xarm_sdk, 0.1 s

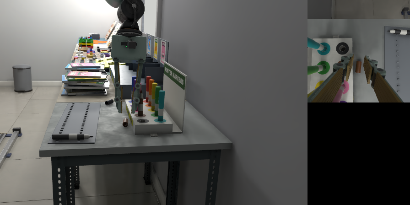R 930 -338 74, -5 -32 -95, -99 14 1, 32. Base. Camera 823 -1379 388, 18 94 -27, 98 -18 4
arm.set_servo_cartesian([929.8, -337.7, 74.3, 179.7, -19.0, -97.9])
arm.set_gripper_position(153)
base.move(0.0, 0.0, 0.0)

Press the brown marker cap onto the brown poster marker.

arm.set_servo_cartesian([929.8, -337.7, 74.3, 180.0, -21.9, -98.0])
base.move(0.1, -0.1, 0.0)
